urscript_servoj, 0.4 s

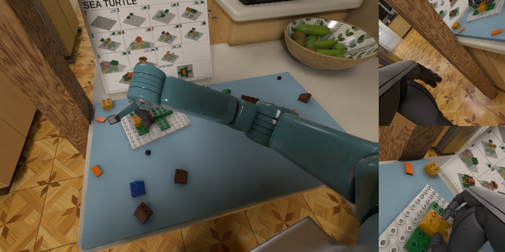R joints 67 16 -58 97 23 -90 53, 592 -47 36, -2 -1 -100, 100 8 -2, 16, tips 17 25 107, 18 67 108, 7 45 63. L joints 99 102 -82 129 90 -53 3, 428 383 138, 0 0 -100, -91 42 0, 96, tips 15 12 123, 21 -106 124, 4 -106 125. Torso joints 171. Base. Head -24 52. Camera 199 -30 470, 56 -25 -79, -41 -91 0
servoj([1.1685, 0.2755, -1.0104, 1.7002, 0.4038, -1.5793, 0.9328]) # right
rq_move(212) # right
set_thumb([0.017, 0.025, 0.107]) # right
set_index([0.018, 0.067, 0.108]) # right
set_middle([0.007, 0.045, 0.063]) # right
servoj([1.7215, 1.7830, -1.4361, 2.2539, 1.5725, -0.9268, 0.0509]) # left
rq_move(0) # left
set_thumb([0.015, 0.012, 0.123]) # left
set_index([0.021, -0.106, 0.124]) # left
set_middle([0.004, -0.106, 0.125]) # left
set_torso([0.171])
set_base([0.000, 0.000, 0.0000])
set_head([-0.4188, 0.9091])

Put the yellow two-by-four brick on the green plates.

servoj([1.1713, 0.2739, -1.0074, 1.7027, 0.4062, -1.5866, 0.9317]) # right
rq_move(206) # right
set_thumb([0.017, 0.023, 0.107]) # right
set_index([0.018, 0.069, 0.108]) # right
set_base([0.000, 0.000, 0.0001])
